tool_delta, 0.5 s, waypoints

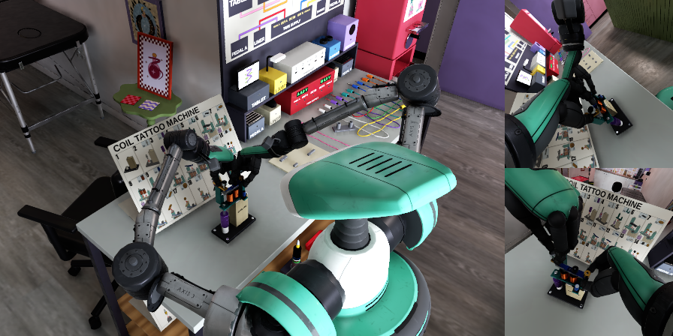R -31 889 992, -31 90 -31, -77 -4 64, 3, tips 16 34 125, 16 59 126, 7 45 63, -10 43 56, -22 42 51. L -79 841 935, 3 100 3, -74 4 -67, 5, tips 6 -33 125, 24 -62 126, 7 -45 71, -10 -40 65, -21 -40 58. Base. Camera 1950, 0 65 76, 100 0 0

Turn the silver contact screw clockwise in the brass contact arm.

R500500500500500500497t504523492i504478491m500500500r500500500l501499500 L500500500500500500495t510491498i492510498m500500499r500500499l500500500 B500500500
